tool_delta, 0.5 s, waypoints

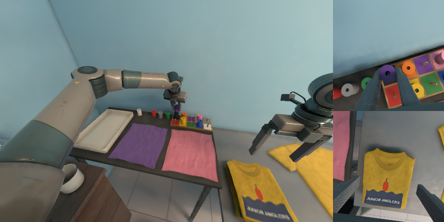R 396 373 241, 0 100 0, 98 0 -19, 128. L 70 431 630, 15 90 41, 93 0 -36, 32. Base. Head 11 36. Camera 1381, 0 58 81, 100 0 0

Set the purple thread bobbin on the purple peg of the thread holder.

R500500500 L515597513507501485495 B500500500
